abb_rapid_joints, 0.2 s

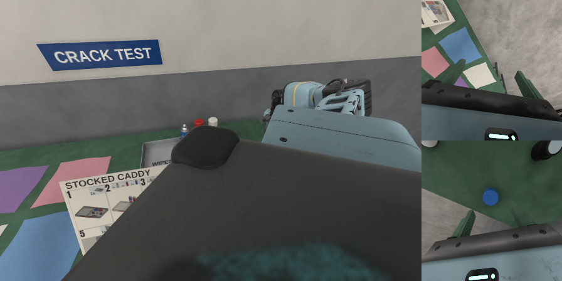R joints 94 111 -115 64 -75 64 -131, 71 -809 117, 0 -1 -100, 99 -16 0, 77. L joints 114 34 -76 69 94 -115 37, 525 273 463, 0 0 -100, 0 100 0, 110. Torso joints 514. Base. Head -63 41. Camera 55 -75 646, 34 -67 -66, -89 -45 0
T_ROB_R: MoveAbsJ [93.7,110.9,-115.0,64.3,-74.8,64.0,-130.9], vmax, fine, tool0;
T_ROB_R: g_MoveTo 77.3;
T_ROB_L: MoveAbsJ [113.6,34.5,-76.2,69.1,94.3,-115.4,37.1], vmax, fine, tool0;
T_ROB_L: g_MoveTo 110.0;
Set_torso [513.6];
Set_base [0.0,0.0,0.0];
Set_head [-62.9,41.4];

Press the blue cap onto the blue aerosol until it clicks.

T_ROB_R: MoveAbsJ [95.0,109.4,-120.0,62.4,-72.3,61.0,-132.4], vmax, fine, tool0;
T_ROB_L: MoveAbsJ [113.6,34.5,-76.2,69.2,94.3,-115.5,37.2], vmax, fine, tool0;
Set_head [-62.8,41.4];
